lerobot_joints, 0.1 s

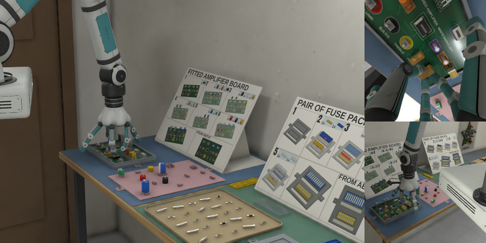R joints -34 44 119 0 17 105, 417 245 42, 0 0 -100, 33 -94 0, 15, tips 0 -13 147, 103 -34 138, 10 13 147, -9 13 147, -102 -34 137. Torso joints 761. Base. Camera 228 -1583 650, 21 94 -27, 98 -22 0
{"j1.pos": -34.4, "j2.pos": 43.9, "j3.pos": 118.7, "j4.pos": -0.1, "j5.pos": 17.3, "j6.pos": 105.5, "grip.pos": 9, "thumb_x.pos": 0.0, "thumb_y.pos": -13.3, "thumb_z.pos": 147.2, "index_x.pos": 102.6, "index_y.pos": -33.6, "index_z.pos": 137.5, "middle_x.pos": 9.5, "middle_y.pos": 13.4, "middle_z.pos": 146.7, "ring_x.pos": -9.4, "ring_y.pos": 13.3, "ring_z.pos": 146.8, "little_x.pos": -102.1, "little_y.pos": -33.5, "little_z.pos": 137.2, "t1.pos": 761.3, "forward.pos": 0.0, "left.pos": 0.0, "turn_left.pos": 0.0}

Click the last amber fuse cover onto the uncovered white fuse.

{"j1.pos": -34.3, "j2.pos": 44.1, "j3.pos": 118.8, "j4.pos": 0.5, "j5.pos": 16.9, "j6.pos": 104.9, "grip.pos": 0, "thumb_x.pos": 0.0, "thumb_y.pos": -9.4, "thumb_z.pos": 145.4, "index_x.pos": 102.5, "index_y.pos": -33.6, "index_z.pos": 137.6, "middle_x.pos": 7.6, "middle_y.pos": 10.6, "middle_z.pos": 144.7, "ring_x.pos": -7.4, "ring_y.pos": 10.5, "ring_z.pos": 144.7, "little_x.pos": -101.8, "little_y.pos": -33.4, "little_z.pos": 137.4, "t1.pos": 761.3, "forward.pos": 0.2, "left.pos": 0.1, "turn_left.pos": 0.0}
